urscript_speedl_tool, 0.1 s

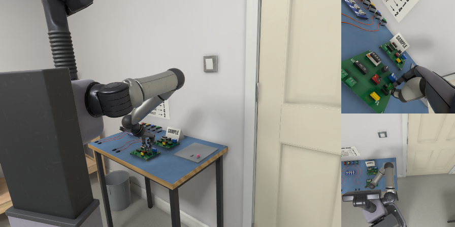R -145 441 1011, 3 100 2, 73 -4 69, 0, tips 13 30 104, 13 47 106, 5 38 53, -8 35 47. Base. Camera 495, -2 25 97, 100 7 0

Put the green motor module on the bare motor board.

speedl(in_tool([0.001, 0.001, 0.019, 0.00, 0.00, 0.00]), a=5)
rq_move(255)
set_thumb([0.000, 0.000, 0.000])
set_index([0.000, 0.000, 0.000])
set_middle([0.000, 0.000, 0.000])
set_ring([0.000, 0.000, 0.000])
set_base([0.000, 0.000, 0.00])
